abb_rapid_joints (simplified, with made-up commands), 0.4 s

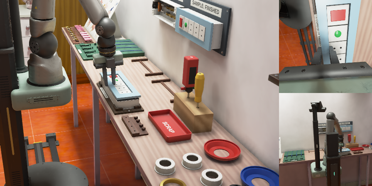R joints 46 3 2 141 5 33 -139, 273 -209 69, 8 0 -100, 100 1 8, 20. Torso joints 412. Base. Camera -59 -1523 619, 30 86 -40, 95 -32 3
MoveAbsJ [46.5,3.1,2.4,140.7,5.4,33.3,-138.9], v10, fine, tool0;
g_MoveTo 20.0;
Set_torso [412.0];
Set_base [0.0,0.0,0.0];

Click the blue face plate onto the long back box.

g_MoveTo 61.6;
Set_base [0.0,-0.2,0.0];
